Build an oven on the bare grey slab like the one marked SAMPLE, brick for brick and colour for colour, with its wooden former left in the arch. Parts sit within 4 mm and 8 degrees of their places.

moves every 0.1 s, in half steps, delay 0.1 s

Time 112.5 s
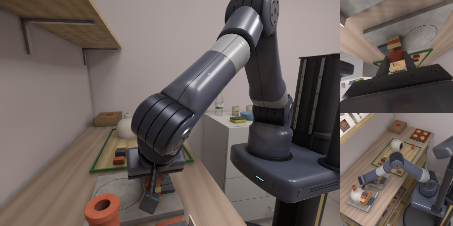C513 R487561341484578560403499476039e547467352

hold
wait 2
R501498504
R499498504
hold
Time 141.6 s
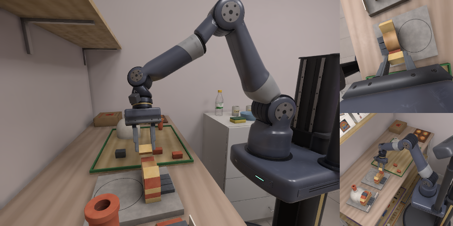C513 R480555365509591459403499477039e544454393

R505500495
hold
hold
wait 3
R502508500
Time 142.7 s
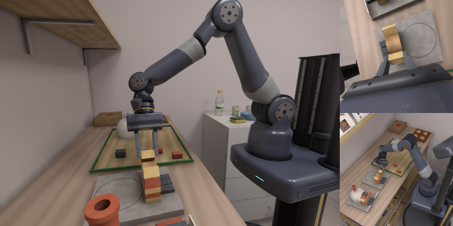C513 R481559363510590457403499476039e542456393

R504504499
hold
R502500500
hold
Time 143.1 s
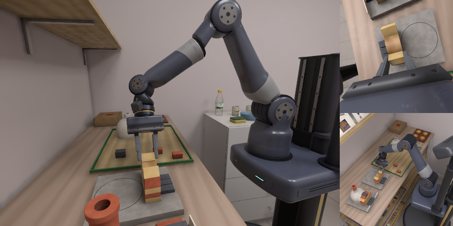C513 R482560362510590457403499476039e542456393

hold
R500498502
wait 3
R502498502500500502513
hold
R502498500500500500500
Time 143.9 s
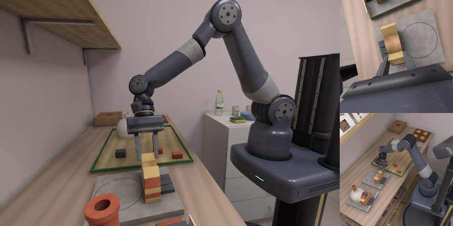C513 R482560362509590457403499476048e542456393

R500500500
hold
hold
hold
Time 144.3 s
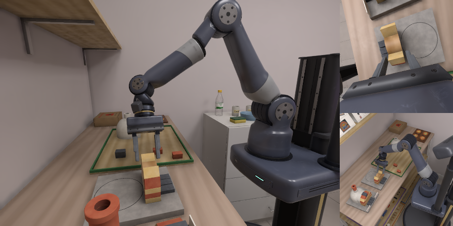C513 R481560362509590457403499476052e542456393

R501480506
R503458512502500500500
R508438529504502501500
R517430549509504502500
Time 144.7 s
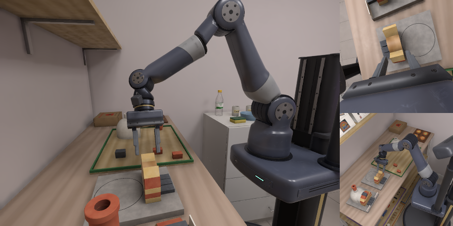C513 R482552365509591459403499477052e547452394

R532456571511504502500
R547492584513504501500
R551526583513504501500
R550548579513504501500
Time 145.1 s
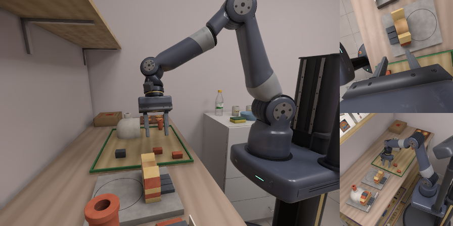C513 R491549382506594466402499480052e557447399

R549560575513502501500
R551562573513502503500
R548560567511504504500
R542556558511504502500
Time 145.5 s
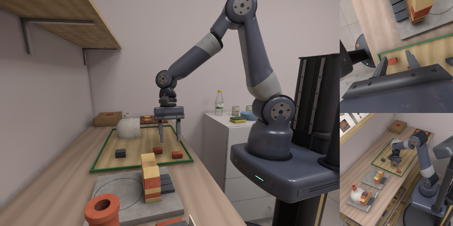C513 R501563398503597474402499483052e558447403

R529546541508502500500
R517532523
R508516510
R501504504502500500500
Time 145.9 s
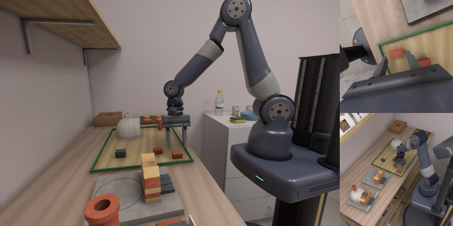C513 R506570404503597477401499483052e556448406

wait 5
R500500500
hold
hold
hold
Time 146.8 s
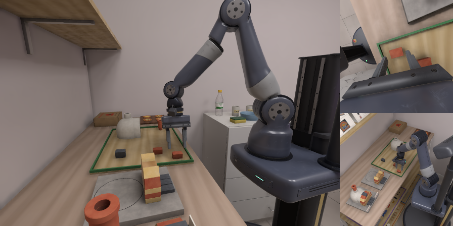C513 R505571404503598478401500483052e555448406

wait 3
R502512498
R502526498
R500534498
R502534498
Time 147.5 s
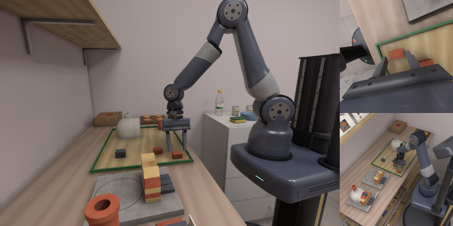C513 R505575403503598478401500483052e552450406

R502528498
R502518498500498502500
hold
R500502500500500500500
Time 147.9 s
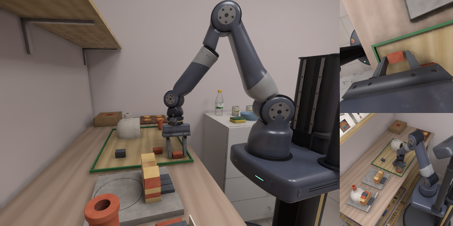C513 R505580403503598478402499482052e549452407

hold
hold
R502498500500500500484
hold
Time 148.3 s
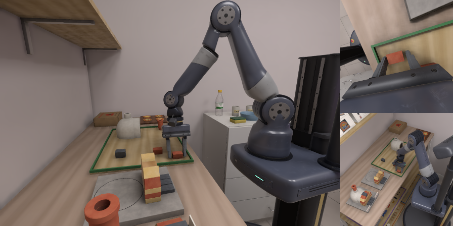C513 R505580403503598478401500483047e548452407

hold
hold
R500500502500500500494
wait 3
R500480500
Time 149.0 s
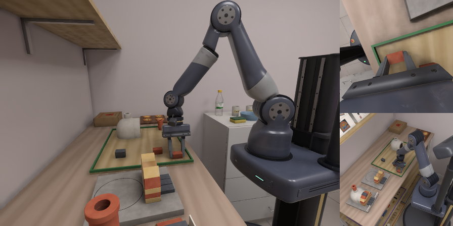C513 R505580403503598478401500483039e548452407

R499458496504500501500
R497432486509498502500
R490414475515498503500
R483414459517498504500
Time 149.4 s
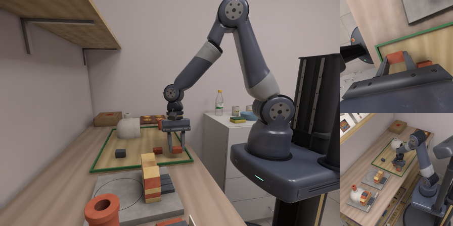C513 R504569401502599483402499482039e560446402

R476426440517496504500
R471442423517496504500
R467460415517498504500
R463474408517498504500
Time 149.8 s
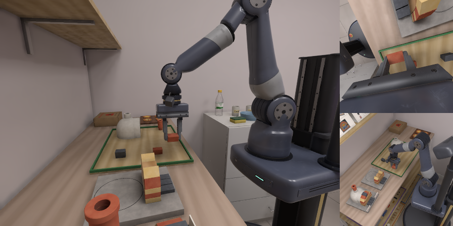C513 R499554387499600497402499480039e565444394

R463482406517498504500
R464488403517498504500
R465492405517498504500
R466500411517496504500
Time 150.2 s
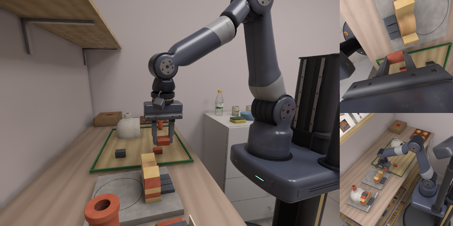C513 R491550365496599512402498478039e559448382

R469508423515498503500
R478516447509498502500
R490520472504498501500
R498512490
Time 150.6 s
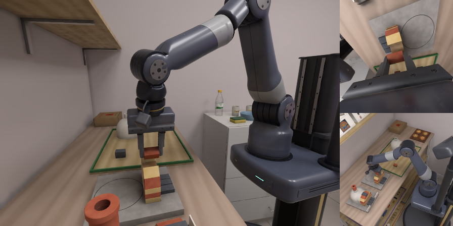C513 R485552351494598521403499476039e552453373

R500504500
hold
hold
hold
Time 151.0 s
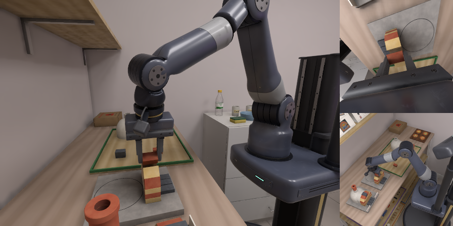C513 R484554350494598521403499476039e551454373

hold
hold
R501498504
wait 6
R502506500
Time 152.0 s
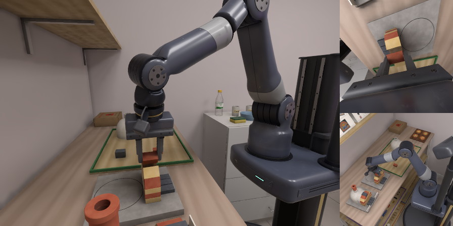C513 R484554350494598521403499476039e551454373

R502512500
R500514500
R500512500
R502510502
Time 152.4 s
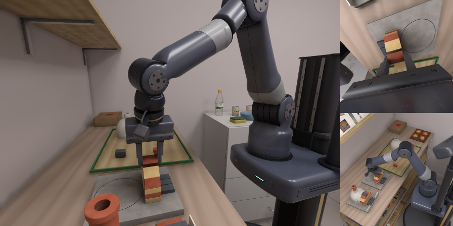C513 R484557350494598521403499476039e550455372

R502506502
hold
hold
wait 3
R500498502500502500513
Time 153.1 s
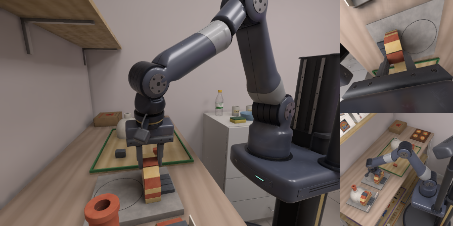C513 R484558350494598521403499476039e550455372

hold
hold
hold
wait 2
R502480502
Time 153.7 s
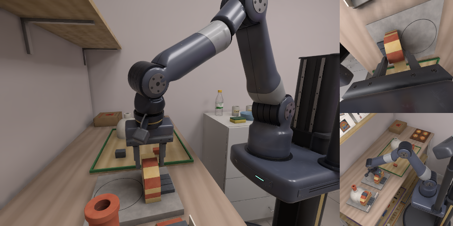C513 R484557350494598521403499477052e550455372

R502460508
R503444532
R503442561500502500500
R503470585
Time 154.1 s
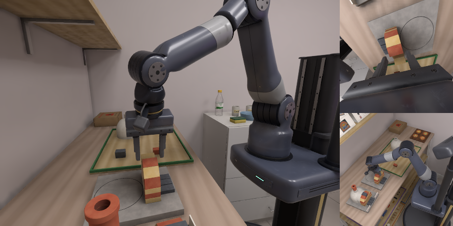C513 R485549354494598521403499477052e555451377

R502504600500504500500
R503524604
R502532602500504500500
R502538600
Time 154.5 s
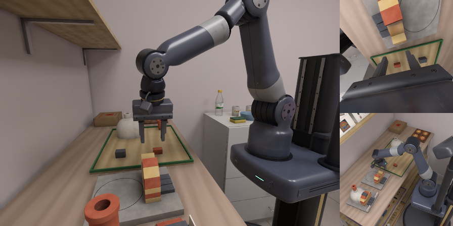C513 R485550376495598521402499480052e556448386

R501540598500502500500
R501542596502504500500
R500544594
R501548588500502502500
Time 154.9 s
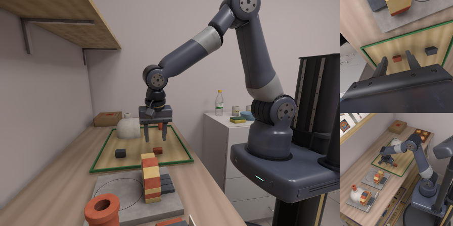C513 R485559397496598522402500482052e552450393

R502548575500502502500
R501542551
R502532526
R500516510500502500500
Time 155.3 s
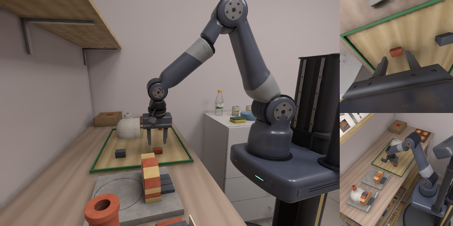C513 R485569411495598522401499483052e547453398

hold
hold
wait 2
R502500500
R502500498
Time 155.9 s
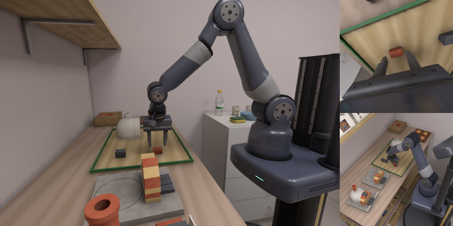C513 R485570412496598522401499484052e546453398

hold
hold
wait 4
R500512502
R501524504500498500500
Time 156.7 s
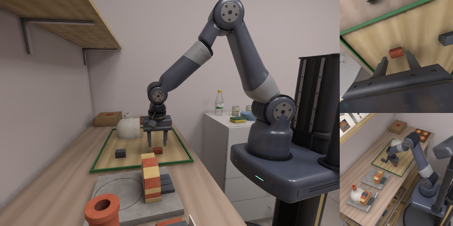C513 R485571411496598522401499484052e545453398

R501532504
R501534504
R503526503
R503516503
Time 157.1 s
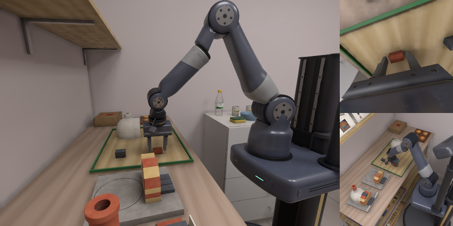C513 R485578412496598522401499483052e541456398

R502508502
hold
hold
hold
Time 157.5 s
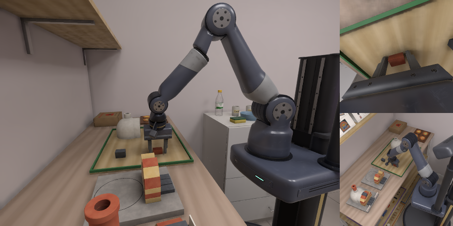C513 R485580412496598522401499483052e540457398

R500498500500500500484
hold
hold
hold
R502500502500500500494
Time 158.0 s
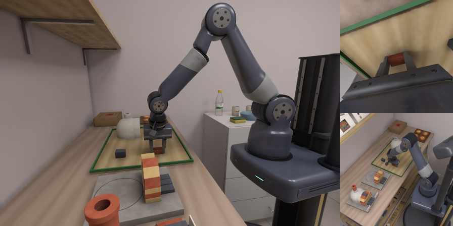C513 R485580412496598522401499483039e540457398

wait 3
R500482492
R500464480498500498500
R500448455489498498500
R499438431481496496500
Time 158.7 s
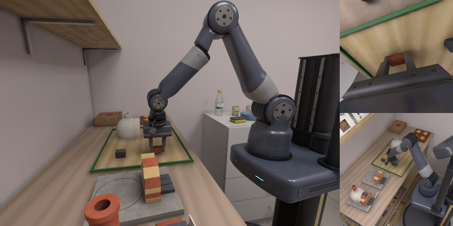C513 R485575409496598520401500483039e545454397

R498438416478496495500
R496442409476498495500
R497444404476498495500
R497446402476496495500
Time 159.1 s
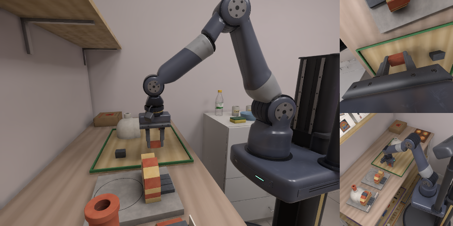C513 R484561390499600504402500481039e551450393

R497450402476496495500
R497454402476498495500
R497468402477498497500
R497488413479498497500
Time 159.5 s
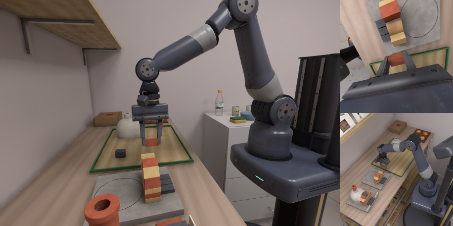C513 R483551369503599487402500478039e553450389

R497508441485498497500
R498522474492498500500
R501516494
R502504500
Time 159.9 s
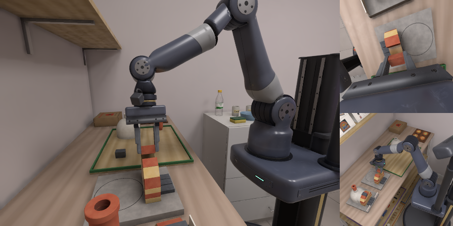C513 R482553357504597478403499476039e550451387

hold
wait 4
R501500504
hold
hold
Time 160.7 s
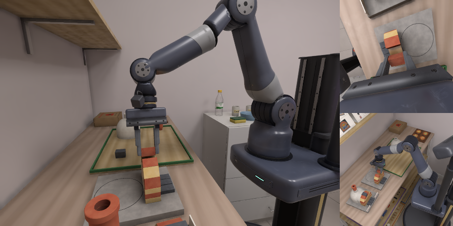C513 R482553358504597478403499477039e550451387

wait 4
R502506500
R502512502
R500516502500500498500
R500514502
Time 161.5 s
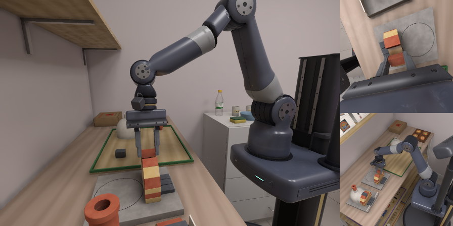C513 R483555358504597478403499476039e548452387

R500510502
R502506502
hold
hold
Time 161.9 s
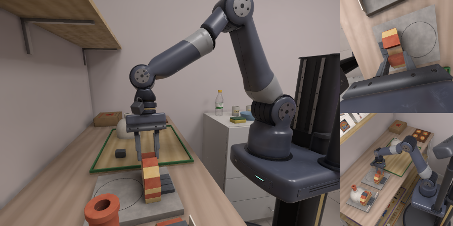C513 R482558358505597478403499477039e547453386

hold
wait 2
R500498502500500500513
hold
hold
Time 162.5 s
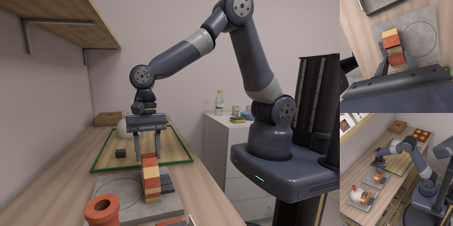C513 R482558358505597478403499477052e547453386

hold
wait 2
R501482504
R496464509500500502500
R482450529504502501500
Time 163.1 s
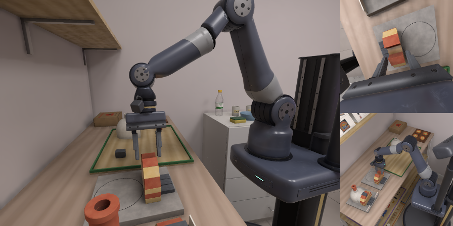C513 R482554359504597478403499477052e549452387

R468450548508502500500
R454474568509502502500
R445506578509504502500
R444530578511504502500
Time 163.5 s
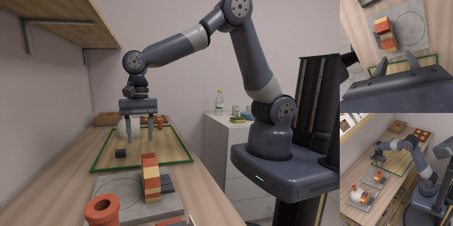C513 R473549372503599484402500479052e546453391

R445540574511502502500
R446544571509502502500
R447548573511504504500
R447548573511504504500
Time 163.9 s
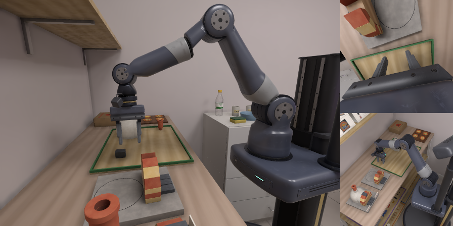C513 R460558388502600492402500481052e534462395

R448546569509502504500
R451544566509502502500
R458538559509502502500
R469526544507502503500
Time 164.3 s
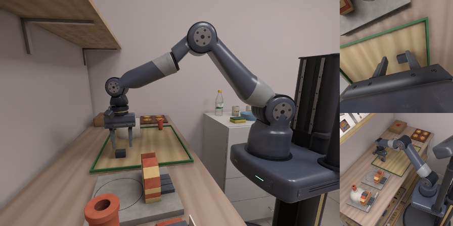C513 R449568403501600498401500483052e525472400

R480518529
hold
R501500504
hold
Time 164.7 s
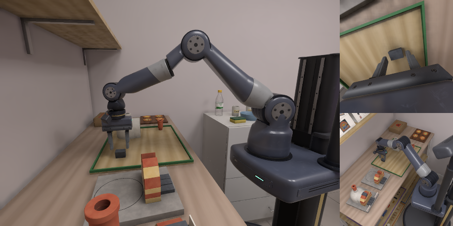C513 R446571406500600500401500483052e522475402

hold
hold
hold
R502498498
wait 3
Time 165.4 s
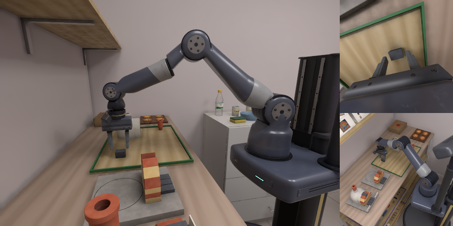C513 R446571406500600500401500483052e522475402

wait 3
R504514501
R504528501
R502528502
R502520502
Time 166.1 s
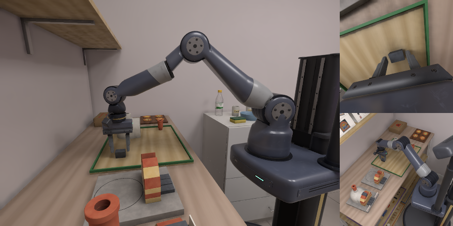C513 R447575406500600500401500483052e521476402

R502512502
R502502500
hold
R502498500
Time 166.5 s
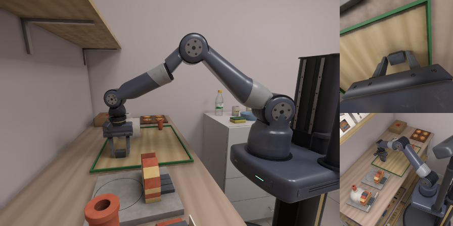C513 R447577406500600500401500483052e520477402

R502498502502500500484
hold
R502498500
hold
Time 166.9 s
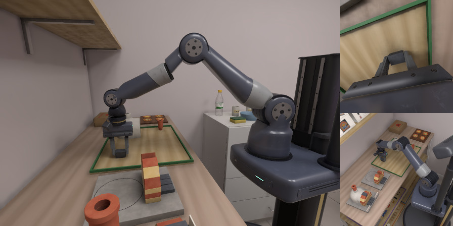C513 R447577406500600500401500483039e520477402

R502498500500500500494
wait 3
R505482495
R511464485498498502500
R526444468
